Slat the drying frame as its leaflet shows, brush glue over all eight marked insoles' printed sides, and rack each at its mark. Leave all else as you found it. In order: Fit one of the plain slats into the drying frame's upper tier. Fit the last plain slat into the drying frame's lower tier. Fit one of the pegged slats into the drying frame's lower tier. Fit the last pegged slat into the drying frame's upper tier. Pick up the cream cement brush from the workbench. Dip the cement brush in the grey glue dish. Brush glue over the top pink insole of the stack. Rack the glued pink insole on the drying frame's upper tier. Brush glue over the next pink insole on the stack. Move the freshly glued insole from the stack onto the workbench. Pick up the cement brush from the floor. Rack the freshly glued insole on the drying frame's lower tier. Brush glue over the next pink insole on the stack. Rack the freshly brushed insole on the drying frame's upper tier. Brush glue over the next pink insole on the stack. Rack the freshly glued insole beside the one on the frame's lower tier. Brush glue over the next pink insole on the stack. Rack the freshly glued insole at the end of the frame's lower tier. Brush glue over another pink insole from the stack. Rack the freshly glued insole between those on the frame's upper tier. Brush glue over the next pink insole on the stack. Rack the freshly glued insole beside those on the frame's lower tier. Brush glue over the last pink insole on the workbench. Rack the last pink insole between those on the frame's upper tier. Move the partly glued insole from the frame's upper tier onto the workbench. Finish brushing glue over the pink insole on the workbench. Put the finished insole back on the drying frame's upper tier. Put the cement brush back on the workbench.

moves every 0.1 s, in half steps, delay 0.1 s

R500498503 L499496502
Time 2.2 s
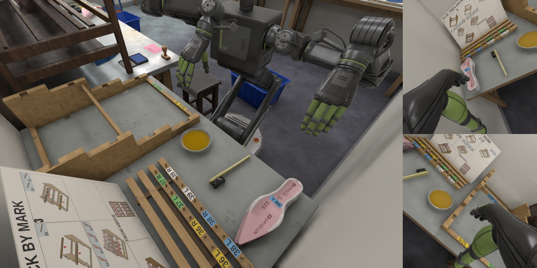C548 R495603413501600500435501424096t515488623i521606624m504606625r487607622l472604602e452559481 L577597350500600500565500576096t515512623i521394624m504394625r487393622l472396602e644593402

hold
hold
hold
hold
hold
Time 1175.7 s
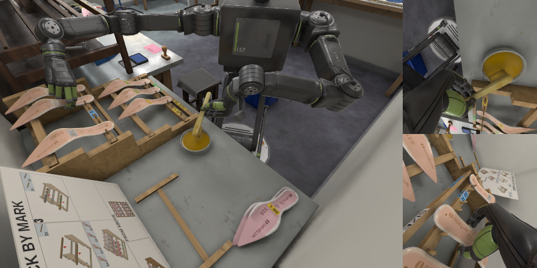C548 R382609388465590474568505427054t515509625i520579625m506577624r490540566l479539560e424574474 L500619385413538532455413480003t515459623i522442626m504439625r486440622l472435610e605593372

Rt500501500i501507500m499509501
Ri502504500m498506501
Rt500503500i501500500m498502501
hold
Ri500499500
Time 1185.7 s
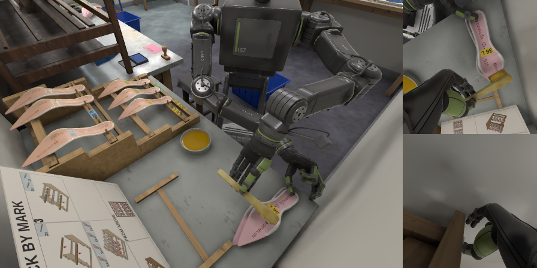C548 R573644315473523406595494471040t512519624i523574626m506575625r490540566l478539560e501612406 L523614306442542430481410461003t515459623i522442626m504439625r486440622l472435610e606578370

Rt504500501
R497502503t505500501
R497504503498500499500t506500501
R497506500
Rt507500500
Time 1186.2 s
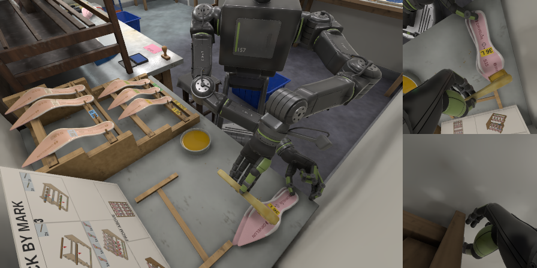C548 R573644315473522406595493471040t511519625i523574626m506575625r490540566l478539560e501613407 L523614306442542430481410461003t515459623i522442626m504439625r486440622l472435610e606578370

Rt508500500 L499498502
Rt509500500
hold
Rt510500500
Rt511500501
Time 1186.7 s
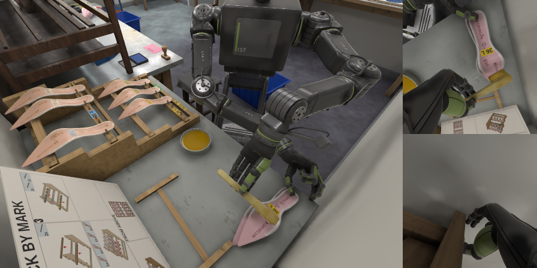C548 R573644315473522406595494471040t512519624i523574626m506575625r490540566l478539560e501613407 L523614306442542430481410461003t515459623i522442626m504439625r486440622l472435610e606578370

Rt511500501 L502500510495500503500
R497504503t512500501 L506504521491500508500
Rt512500500 L511508536485500511500
Rt512500500 L513512549481502515500
Rt513500500 L515518556479502518500
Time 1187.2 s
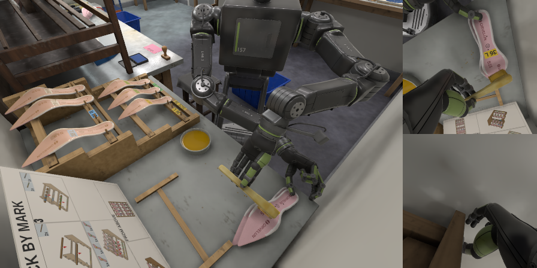C548 R573644315473521406596494471040t513519624i523574626m506575625r490540566l478539560e501612406 L524616313439530427489405471003t515459623i522442626m504439625r486440622l472435610e617582370

Rt513500500 L515522553479502518500
L510528538484502512500
L503534518
Rt513500500 L498536506499500502500
L495538503
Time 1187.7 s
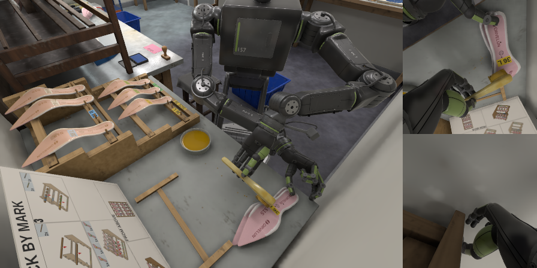C548 R573644315473521406596494471040t513519624i523574626m506575625r490540566l478539560e501612406 L526624321436515425498402482003t515459623i522442626m504439625r486440622l472435610e626591373

Rt514500500 L508522488503500503500
L523504467506500505500
L535494454506500508500
Rt514500500 L531490455506502508500
Rt514500499 L508494485503500503500
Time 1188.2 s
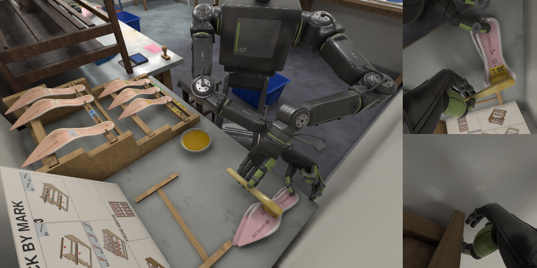C548 R573643315473521406596494471041t514519624i523574626m506575625r490540566l478539560e501612406 L532626312435515426503403478003t514459622i522442626m504438625r486438623l472435610e630592374

Rt515501499 L479502524497500497500
Rt515501499 L463506545494500492500
L465506546494500492500
L487500515498500499500e490496496
Rt515500500 L515496476505500504500
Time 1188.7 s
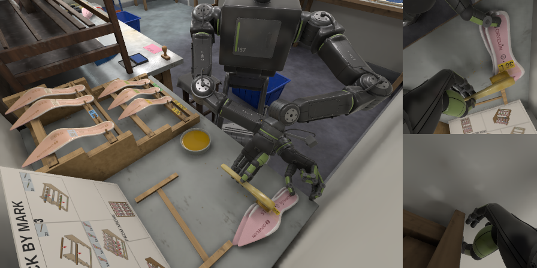C548 R572643315473521406596494471040t515520624i523574626m506575625r490540566l478539560e501612406 L526627319435515425499402481003t514459622i522442626m504438625r486438623l472435610e626593373

Rt515500500 L531490453506500508500
L532490451506500508500
L509496484503500503500
L479502524498500496500
L461506548494500492500
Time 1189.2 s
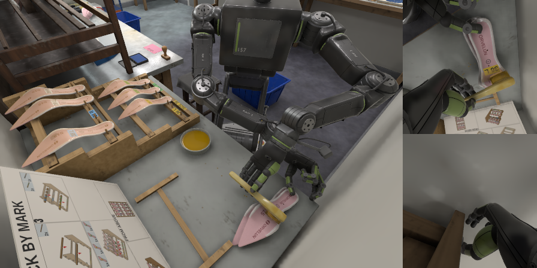C548 R573643315473521406596494471041t515519624i523574626m506575625r490540566l478539560e501612406 L530626313435515426502402478003t514459622i522442626m504438625r486438623l472435610e628591374

L459506550494500492500
L474502533497500495500
L491500513
Rt516501501
L499498502
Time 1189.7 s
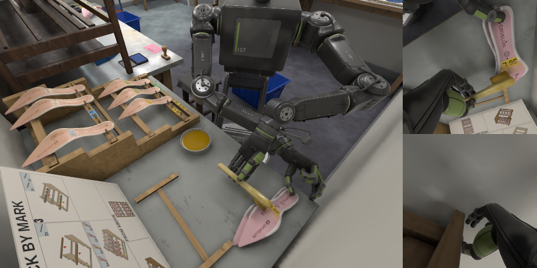C548 R573643315473521406596494471041t515519624i523574626m506575625r490540566l478539560e501612406 L525627320436515425498402482003t514459622i522442626m504438625r486438623l472435610e624593373

hold
hold
Rt515501499 L498498499
L498500499
hold
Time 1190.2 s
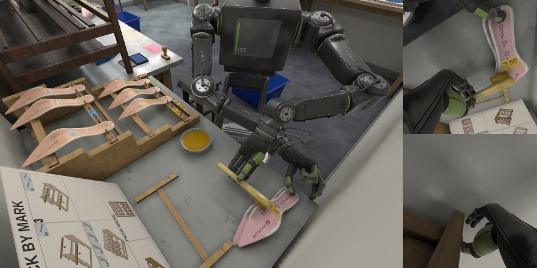C548 R573643315473521406596494471040t515519625i523574626m506575625r490540566l478539560e501612406 L524627320436515425498402482003t514459622i522442626m504438625r486438623l472435610e624593373

hold
Rt514501499
hold
hold
hold
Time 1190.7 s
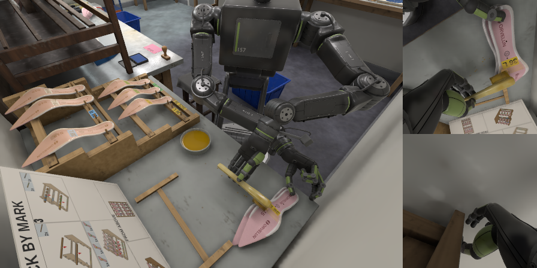C548 R573643315473521406596494471040t515519624i523574626m506575625r490540566l478539560e501612406 L524627320436515425498402482003t514459622i522442626m504438625r486438623l472435610e624593373

Rt513501500
L502498494
L518494476505500504500
L531492458506500508500
L536492452506500511500e524488503
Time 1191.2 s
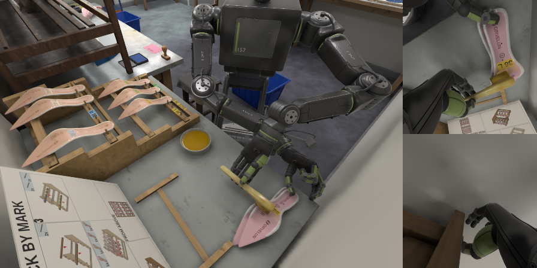C548 R573643315473521406596494471040t515519624i523574626m506575625r490540566l478539560e501612406 L528626315435515425500402479003t514459622i522442626m504438625r486438623l472435610e626592373

L531492461506500508500e523490504
Rt512501500 Le507498501
L497500503
L491502511498500499500
L492500509
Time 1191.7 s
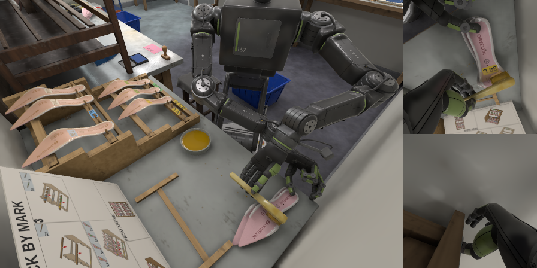C548 R573643315473521406596494471040t515519624i523574626m506575625r490540566l478539560e501612406 L532626310435515426503403477003t514459622i522442626m504438625r486438623l472435610e629591374

L499498502
L502498494503500500500
L504496490
Rt512501500 L498496496
L484500512502500494500
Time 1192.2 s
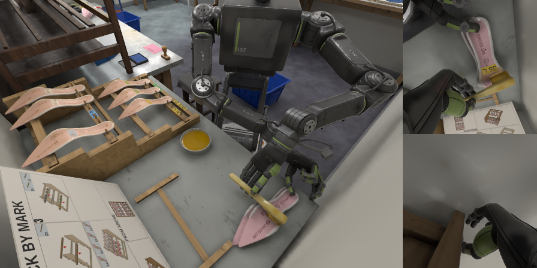C548 R573643315473521406596494471040t515519624i523574626m506575625r490540566l478539560e501612406 L532626309435516426503403477003t514459622i522442626m504438625r486438623l472435610e628591374

L469504526502500489500
L463504534502502486500
Rt511501500 L469502523503500487500
L485498492509500489500
L503496463514500491500
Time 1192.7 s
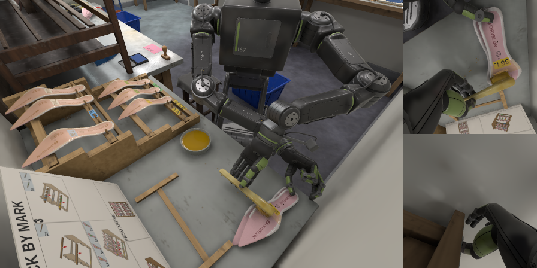C548 R573643315473521406596494471040t514520624i523574626m506575625r490540566l478539560e501612406 L525627313437526427492404473003t514459622i522443626m504438625r486438623l472435610e619588371

L509494450516500490500
L503496463514500491500
L483498504505500491500
L467504540499500492500
L461506554497500492500
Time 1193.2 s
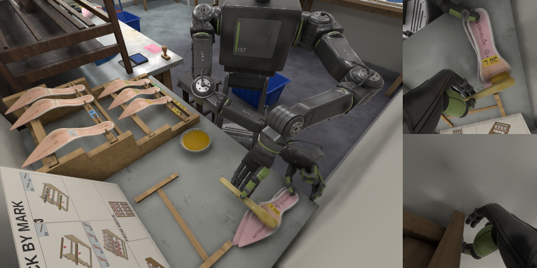C548 R573643315473521406596494471040t514519624i523574626m506575625r490540566l478539560e501612406 L523627310440538429483408465003t514459622i522443626m504438625r486438623l472435610e611585370

L465504546495500493500
L487500518500500497500
L507498492
L514496481503500503500
L510498485
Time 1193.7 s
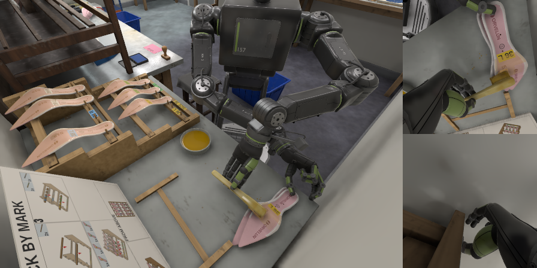C548 R573643315473521406596494471040t514520624i523574626m506575625r490540566l478539560e501612406 L520628313441538429481408466003t514459622i522442626m504438625r486438623l472435610e609585370

L499500502500500500500e498490499
L487500518500500497500e490492499
L482500524498500496500
L489502512
L510498479503500503500
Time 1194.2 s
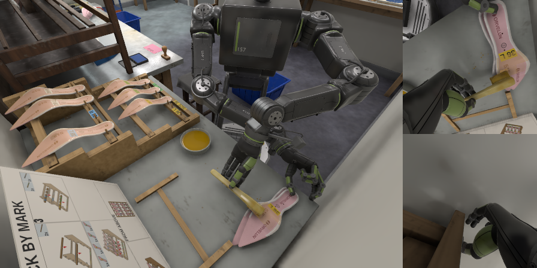C548 R573643315473521406596494471040t514520624i523574626m506575625r490540566l478539560e501612406 L518628316442539429479408467003t514459622i522442626m504438625r486438623l472435610e608584370

L528494453506498505500
L537492442508498507500
L531492453508498507500
Rt511500500
L499498502500500500500
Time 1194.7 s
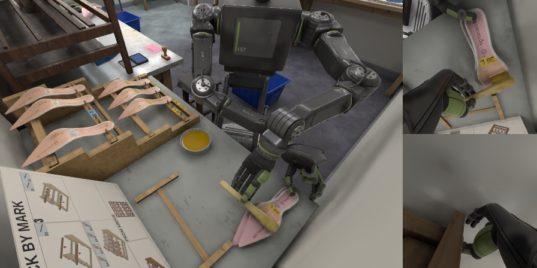C548 R573643315473521406596494471040t514519624i523574626m506575625r490540566l478539560e501612406 L526627304441540430484409461003t514459622i522443626m504438625r486438623l472435610e610584370

L492498512
L494498510498500499500
L498500506
L497500503
hold
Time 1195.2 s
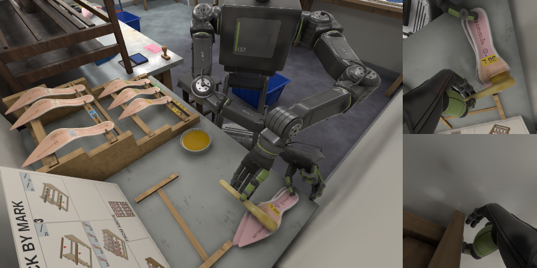C548 R573643315473521406596494471040t514519624i523574626m506575625r490540566l478539560e501612406 L525627306441540430483409462003t514459622i522443626m504438625r486438623l472435610e609584370

hold
L501498498
L504498493502500501500
L505496491
hold
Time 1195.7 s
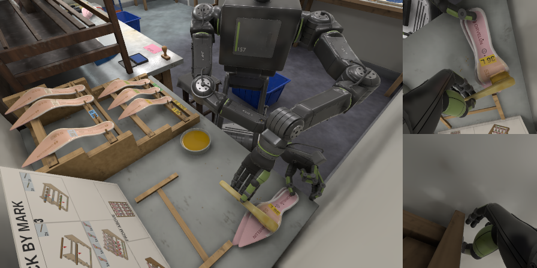C548 R573643315473521406596494471040t514520624i523574626m506575625r490540566l478539560e501612406 L525627304441540430483409462003t514459622i522443626m504438625r486438623l472435610e609584370

L487500518498500499500
L470506540497500495500
L461506554495502493500
L465502546497502495500
L483500504504500498500
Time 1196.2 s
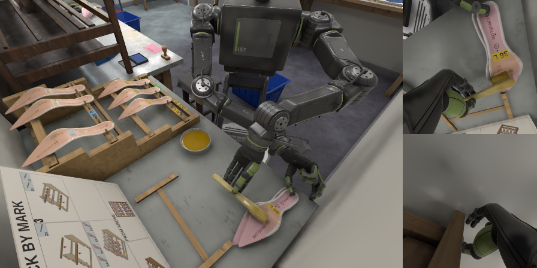C548 R573643315473521406596494471040t514520624i523574626m506575625r490540566l478539560e501612406 L518628314442541429479409465003t514459622i522442626m504438625r486438623l472435610e606584370

L504498456510498501500
Rt511499500 L517498432513496501500
L514498435511496502500
L503498466
L497500497
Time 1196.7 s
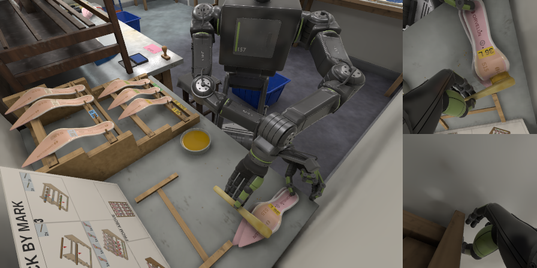C548 R573643315473521406596494471040t514519624i523574626m506575625r490540566l478539560e501612406 L520628300444547432480412456003t514459622i522443626m504438625r486438623l472435610e598583371

L494498510
L494500510
L497498503
L504498495
L507498492
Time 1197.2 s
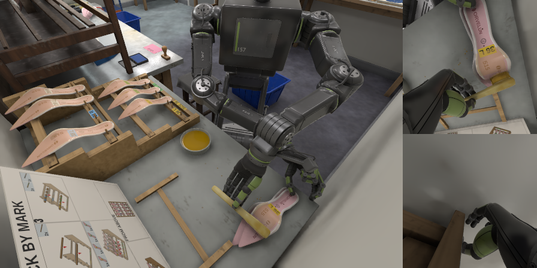C548 R573643315473521406596494471040t514520624i523574626m506575625r490540566l478539560e501612406 L520628301444546432480412457003t514459622i522443626m504438625r486438623l472435610e598583371

L504498495
L488500516500500500500
L471502539498500499500
L462502552
L468502546498502499500
